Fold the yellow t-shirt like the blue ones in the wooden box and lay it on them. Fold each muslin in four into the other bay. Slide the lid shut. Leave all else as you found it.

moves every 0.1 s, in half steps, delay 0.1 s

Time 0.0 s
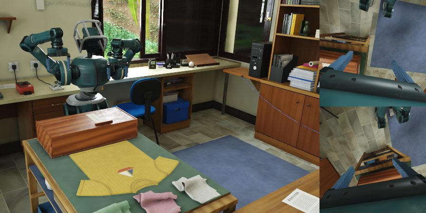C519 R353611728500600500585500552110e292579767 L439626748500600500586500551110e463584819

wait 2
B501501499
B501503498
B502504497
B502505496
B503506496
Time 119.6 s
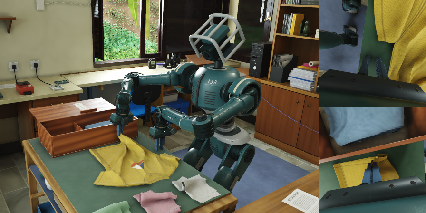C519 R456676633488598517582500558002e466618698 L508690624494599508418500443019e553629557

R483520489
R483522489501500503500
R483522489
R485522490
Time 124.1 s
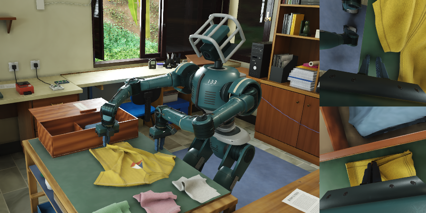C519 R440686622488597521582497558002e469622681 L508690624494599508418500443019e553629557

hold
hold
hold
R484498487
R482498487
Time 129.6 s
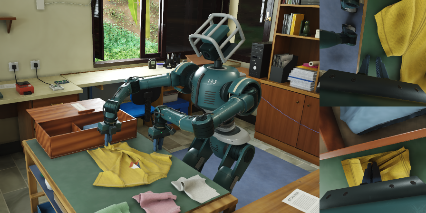C519 R443684620488599507581505558002e467621688 L506689623493599508418499442020e553629557

R539498477485500490500
R539500480485498490500 L511524505
R540500482485498490500
R539502484483498489500
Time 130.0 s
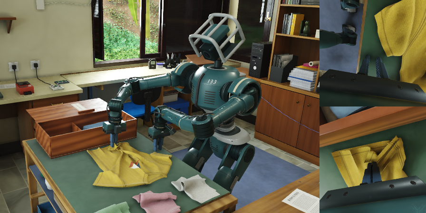C519 R453684616495600497581506558002e467624692 L506689623493599508418499442020e553629557

R539504489481500488500
R537506489481500488500
R534508490483498489500
R529506492485498490500
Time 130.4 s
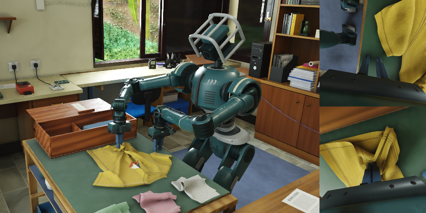C519 R460685614503599486581506558002e467627697 L506689623493599508418499442020e553629557

R521504493488498492500
R513502493
R507500495496500498500
hold
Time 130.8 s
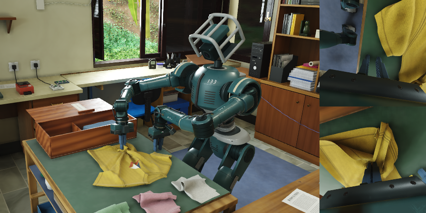C519 R463686614507598480581506558002e468628699 L506689623493599508418499442020e553629557

hold
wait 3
R505500491
R506502488e498496495
R507502486
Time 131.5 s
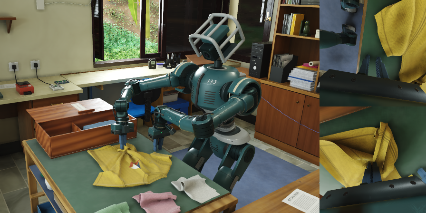C519 R464686614507598480581506558002e467628699 L506689623493599508418499442020e553629557

R507500486497500496500
R508498484
R508498484
R508498484
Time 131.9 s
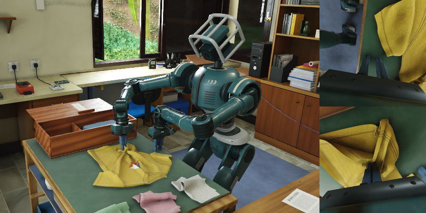C519 R465686613508598481581504558002e467627697 L506689623493599508418499443020e553629557

R509498482
R509498482496500498500
R510498480
R511498479
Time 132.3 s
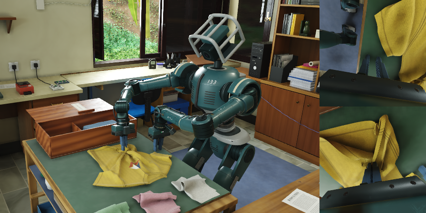C519 R465686612508598482582504558002e467628696 L506689623493599508418499443020e553629557

R509498478
R509496478495500497500
R512496477
R513496475
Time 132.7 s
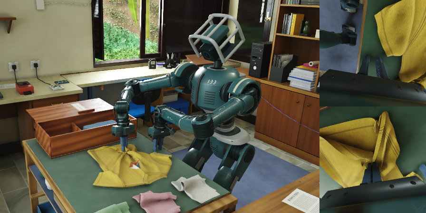C519 R466686610509598483582503558002e468628694 L506689623493599507418499443020e553629557

R512496472
R513496471493498496500
R514496471
R515496470
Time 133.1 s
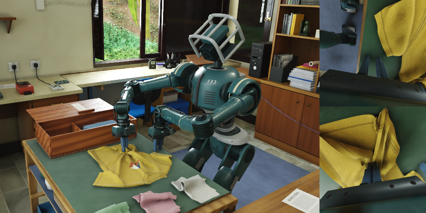C519 R467686609510598484582501558002e468628692 L506689623493599507418499443020e553629557

R514494469
R514494467
R517494466491500495500
R518494464
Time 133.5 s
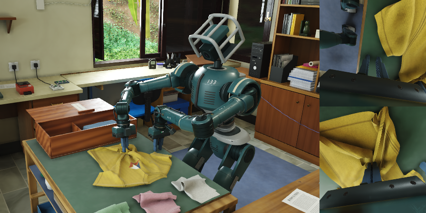C519 R467686609509598485581501558002e468628691 L506689623493600507418499443020e553629557

R517494462
R517494462
R518492460
R521492459
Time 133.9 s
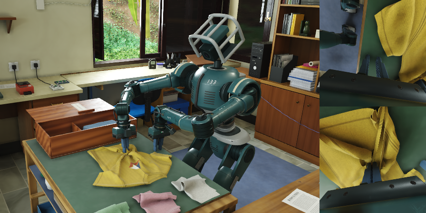C519 R468686607510598486582500558002e468628689 L506689623493600507418499443020e553629557

R518494464
R516494463489498495500
R517494462
R518494460488500496500
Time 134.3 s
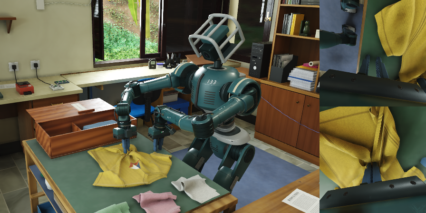C519 R469687605511598487582498558002e469628687 L506689623493600507418499443020e553629557

R521492459
R500500500500498500500
R497500501
hold
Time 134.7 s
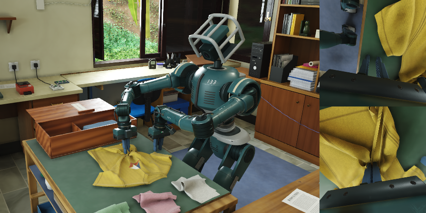C519 R468687607510599490582497558002e468628687 L506689623493599508418499443020e553629557

hold
hold
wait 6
R505494489494500499500
R504488496
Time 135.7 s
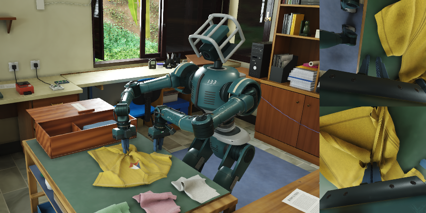C519 R468687607511599490582497558002e468628687 L506689623493599508418499443020e553629557

R502480505493500501500
R500476513495500502500
R499474520496500503500
R497472528500500504500
